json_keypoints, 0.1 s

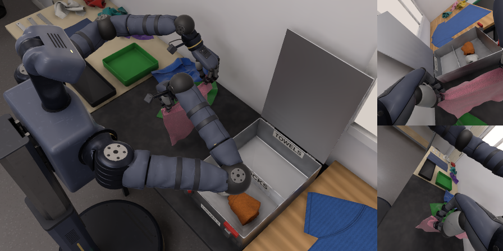R 382 -72 1111, 0 0 -100, 26 97 0, 1, tips 14 32 125, 21 48 125, 8 49 126, -13 49 122, -28 49 110. L 574 -75 1109, -1 0 -100, -22 97 0, 0, tips 11 -40 124, 19 -52 126, 4 -56 126, -13 -47 122, -27 -49 109. Base. Camera -109 -738 2062, 41 46 -79, 73 -68 -1
{"right": {"points": [381.5, -71.6, 1230.9, 378.9, -82.0, 1110.9, 384.4, -61.2, 1110.9], "thumb": [14.4, 32.2, 124.6], "index": [20.9, 48.2, 125.0], "middle": [8.1, 49.0, 125.9], "ring": [-13.1, 48.8, 122.2], "little": [-28.1, 48.9, 109.6]}, "left": {"points": [575.2, -74.9, 1228.7, 571.6, -64.9, 1108.7, 576.1, -84.4, 1108.6], "thumb": [10.9, -39.8, 124.5], "index": [19.5, -52.1, 125.9], "middle": [4.4, -56.0, 126.5], "ring": [-12.6, -47.2, 122.0], "little": [-27.1, -49.4, 109.5]}, "base": [0.0, 0.0, 0.000]}

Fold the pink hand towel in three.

{"right": {"points": [370.5, -71.4, 1232.9, 368.1, -81.1, 1112.9, 373.2, -61.7, 1112.9], "thumb": [18.8, 66.3, 109.5], "index": [18.9, 30.2, 116.0], "middle": [5.3, 38.8, 120.4], "ring": [-12.5, 47.4, 122.0], "little": [-28.0, 48.8, 109.6]}, "left": {"points": [568.1, -74.3, 1233.2, 566.4, -64.3, 1113.2, 570.9, -83.8, 1113.1], "thumb": [18.8, -73.0, 108.2], "index": [19.6, -34.8, 118.7], "middle": [4.8, -44.5, 120.8], "ring": [-12.5, -47.9, 121.9], "little": [-27.0, -49.4, 109.5]}, "base": [-38.0, 0.0, 0.000]}
